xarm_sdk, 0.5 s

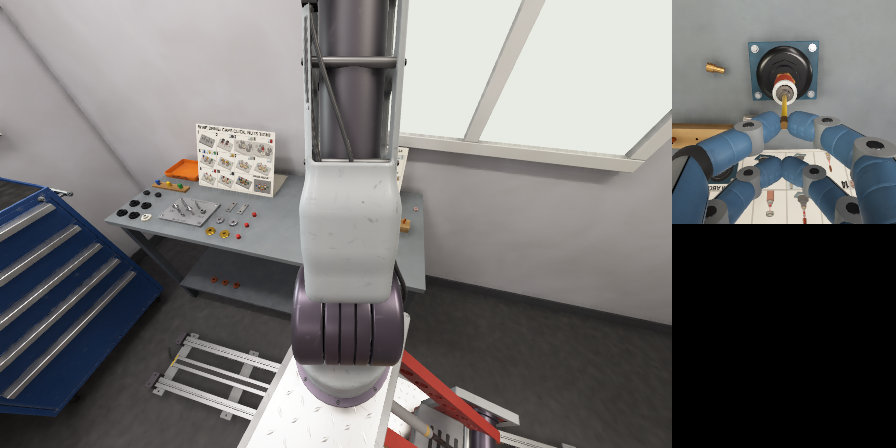R 386 -445 1081, 0 0 -100, 98 18 0, 2, tips 19 -9 146, 18 10 146, -18 3 147, -18 -7 146. Base. Camera 160 117 1518, 28 -63 -72, -91 -41 0
arm.set_servo_cartesian([386.3, -444.6, 1081.1, 179.9, 0.2, 100.1])
arm.set_gripper_position(15)
arm.move_thumb(18.8, -8.6, 146.3)
arm.move_index(18.4, 9.7, 146.0)
arm.move_middle(-18.4, 3.3, 146.5)
arm.move_ring(-18.4, -7.4, 146.4)
base.move(0.0, 0.0, 0.0)

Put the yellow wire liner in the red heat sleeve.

arm.set_servo_cartesian([386.2, -444.5, 1067.4, 179.9, 0.2, 100.1])
arm.set_gripper_position(0)
arm.move_thumb(18.8, 1.6, 141.7)
arm.move_index(18.4, -5.6, 139.2)
arm.move_middle(-18.4, -13.4, 137.9)
arm.move_ring(-18.4, 8.5, 138.6)
base.move(0.1, 0.0, 0.0)
